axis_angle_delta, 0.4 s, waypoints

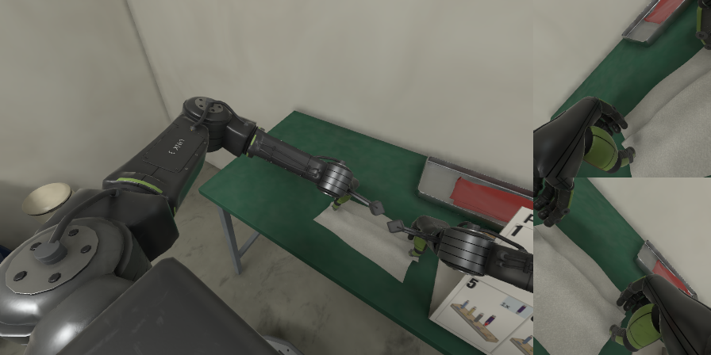R 531 -100 45, 7 -5 -100, 99 16 6, 30, tips 15 24 124, 21 70 125, 4 69 125, -13 70 121, -27 72 109. L 545 111 45, 5 6 -100, -99 10 -5, 30, tips 15 -24 124, 21 -69 125, 4 -70 125, -13 -70 122, -28 -72 109. Base. Camera 89 48 582, 55 41 -73, 60 -80 0

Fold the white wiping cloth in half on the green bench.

right position: -4.8 1.0 -0.3; rotation: 0.11 -0.99 0.09 11.3; gripper: 3.0; thumb: 0.0 0.1 0.0; index: 0.0 0.0 0.0; middle: 0.0 -0.1 0.0; little: 0.0 0.1 0.0
left position: -3.5 0.3 -0.3; rotation: -0.12 -0.99 -0.08 11.7; gripper: 3.0; thumb: 0.0 -0.1 0.0; index: 0.0 0.0 0.0; middle: 0.0 0.0 0.0; ring: 0.0 0.0 -0.1; little: 0.0 0.0 0.0
base: 0.0 0.0 0.0
